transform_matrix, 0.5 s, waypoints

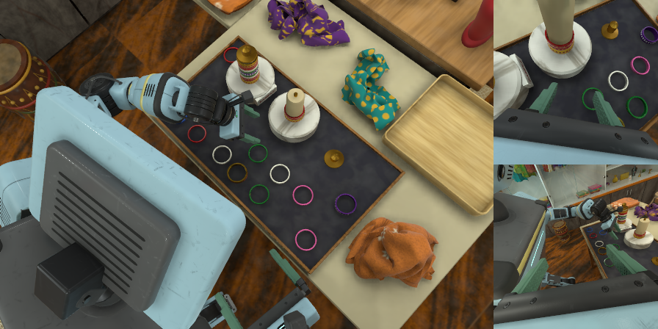R 304 -128 356, -3 92 -40, 100 2 -3, 110. L 537 197 85, 47 -31 -83, -59 -81 -3, 68. Base. Camera 353 -151 1004, 11 29 -95, 80 -59 -9
right matrix: 0.024 0.999 -0.032 0.304 0.398 0.020 0.917 -0.128 0.917 -0.035 -0.397 0.356; gripper: 0.110
left matrix: 0.661 -0.586 0.469 0.537 -0.499 -0.809 -0.309 0.197 0.561 -0.030 -0.827 0.085; gripper: 0.068
base: 0.000 0.000 0.000

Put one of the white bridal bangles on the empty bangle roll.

left matrix: 0.412 -0.882 0.230 0.424 -0.780 -0.472 -0.412 0.216 0.471 -0.010 -0.882 0.056
